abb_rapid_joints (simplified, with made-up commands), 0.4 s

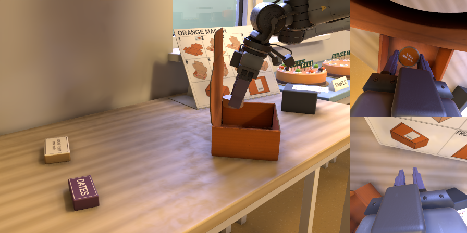R joints 0 17 -63 105 50 -75 13, 334 -47 870, 37 0 -93, 2 -100 0, 24. L joints -50 -8 -10 132 40 -59 -15, 197 254 901, 28 13 -95, 44 -90 1, 52. Torso joints 658. Base. Camera -204 1041 1133, 57 -76 -30, -80 -60 0
T_ROB_R: MoveAbsJ [0.0,17.0,-62.8,105.1,49.9,-74.9,13.4], v10, fine, tool0;
T_ROB_R: g_MoveTo 24.1;
T_ROB_L: MoveAbsJ [-50.3,-8.3,-9.6,132.4,40.3,-58.7,-14.9], v10, fine, tool0;
T_ROB_L: g_MoveTo 52.2;
Set_torso [658.0];
Set_base [0.0,0.0,0.0];

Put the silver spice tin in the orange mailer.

T_ROB_R: MoveAbsJ [-0.2,16.9,-62.5,105.0,49.6,-74.7,13.4], v10, fine, tool0;
T_ROB_L: MoveAbsJ [-43.8,-7.1,-17.7,129.8,57.7,-58.0,-25.9], v100, fine, tool0;
T_ROB_L: g_MoveTo 49.5;
Set_base [-0.1,0.0,0.0];
